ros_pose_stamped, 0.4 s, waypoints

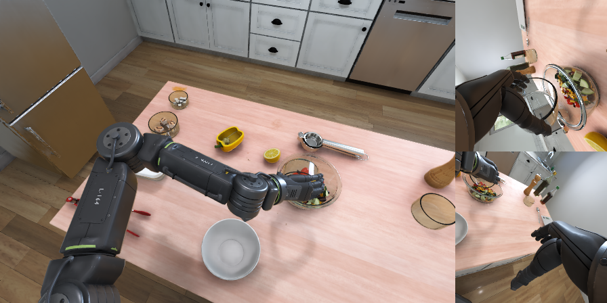R 346 36 1216, 0 0 -100, 100 0 0, 81, tips 13 -10 103, 18 89 104, 3 90 105, -11 90 102, -24 88 86. L 563 310 1109, 56 59 -58, -71 70 2, 81, tips 14 8 103, 19 -95 101, 4 -92 105, -10 -89 103, -23 -85 87. Camera 299 104 1651, 21 54 -81, 92 -39 -3
right_pose: {position: {x: 0.3464, y: 0.0362, z: 1.2157}, orientation: {x: -0.707, y: -0.707, z: 0.002, w: 0.000}}
right_gripper: {position: 0.0806}
right_thumb: {thumb_x: 0.0125, thumb_y: -0.0103, thumb_z: 0.1033}
right_index: {index_x: 0.0178, index_y: 0.0890, index_z: 0.1043}
right_middle: {middle_x: 0.0033, middle_y: 0.0896, middle_z: 0.1053}
right_ring: {ring_x: -0.0106, ring_y: 0.0899, ring_z: 0.1022}
right_little: {little_x: -0.0237, little_y: 0.0878, little_z: 0.0858}
left_pose: {position: {x: 0.5632, y: 0.3102, z: 1.1092}, orientation: {x: -0.340, y: 0.821, z: 0.187, w: 0.419}}
left_gripper: {position: 0.0806}
left_thumb: {thumb_x: 0.0140, thumb_y: 0.0078, thumb_z: 0.1035}
left_index: {index_x: 0.0187, index_y: -0.0952, index_z: 0.1006}
left_middle: {middle_x: 0.0041, middle_y: -0.0922, middle_z: 0.1055}
left_ring: {ring_x: -0.0098, ring_y: -0.0892, ring_z: 0.1026}
left_little: {little_x: -0.0234, little_y: -0.0847, little_z: 0.0870}

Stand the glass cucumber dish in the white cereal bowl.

right_pose: {position: {x: 0.3464, y: 0.0361, z: 1.2157}, orientation: {x: -0.707, y: -0.707, z: 0.001, w: 0.000}}
left_pose: {position: {x: 0.4727, y: 0.2874, z: 1.1091}, orientation: {x: -0.386, y: 0.895, z: 0.082, w: 0.207}}
left_gripper: {position: 0.0738}
left_thumb: {thumb_x: 0.0092, thumb_y: -0.0214, thumb_z: 0.1045}
left_index: {index_x: 0.0160, index_y: -0.0633, index_z: 0.1065}
left_middle: {middle_x: 0.0049, middle_y: -0.0666, middle_z: 0.1060}
left_ring: {ring_x: -0.0080, ring_y: -0.0812, ring_z: 0.1041}
left_little: {little_x: -0.0234, little_y: -0.0846, little_z: 0.0870}
